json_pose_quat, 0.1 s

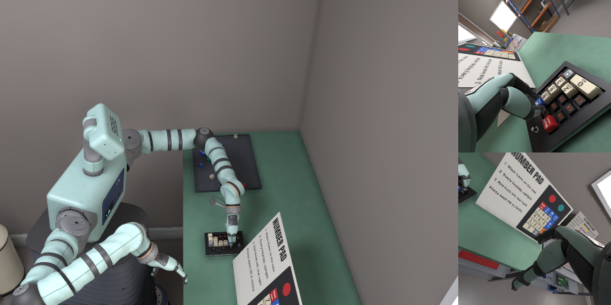R 421 -283 223, 0 0 -100, 100 0 0, 81, tips 13 -10 103, 18 89 104, 3 90 105. L 549 41 35, 2 -5 -100, -30 95 -6, 6, tips 13 -26 104, 13 -53 106, 5 -38 53. Camera 723 -985 1331, -14 76 -63, 98 21 3
{"right": {"position": [0.421, -0.283, 0.223], "rotation": [0.001, -0.707, -0.707, 0.001], "gripper": 0.081, "thumb": [0.013, -0.010, 0.103], "index": [0.018, 0.089, 0.104], "middle": [0.003, 0.090, 0.105]}, "left": {"position": [0.549, 0.041, 0.035], "rotation": [0.006, -0.152, 0.988, -0.028], "gripper": 0.006, "thumb": [0.013, -0.026, 0.104], "index": [0.013, -0.053, 0.106], "middle": [0.005, -0.038, 0.053]}}

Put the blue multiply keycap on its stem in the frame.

{"right": {"position": [0.420, -0.283, 0.223]}, "left": {"position": [0.548, 0.042, 0.047], "rotation": [0.005, -0.148, 0.989, -0.028], "gripper": 0.009, "thumb": [0.013, -0.025, 0.104], "index": [0.013, -0.054, 0.106]}}
